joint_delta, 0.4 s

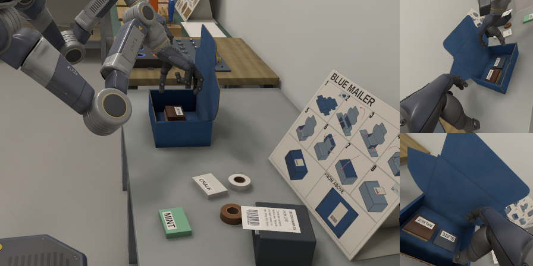R joints 11 55 -55 96 16 -103 56, 534 -44 150, 1 0 -100, 99 -14 1, 82, tips 15 -2 125, 24 95 125, 6 95 125, -10 40 66, -21 39 59. L joints 42 46 -31 103 55 -101 -20, 501 224 193, 6 -6 -100, -78 62 -8, 82, tips 15 2 124, 23 -95 126, 6 -95 125, -10 -40 66, -21 -39 59. Torso joints 552. Base. Camera 255 -1266 649, 25 86 -45, 97 -24 7

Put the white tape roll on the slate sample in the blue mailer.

R680449508612516478414499t500500500i500500500m500500500r500500499l500500500 L500500500500500500500501t500500500i500500500m500500500r500500499l500500499 B500500500
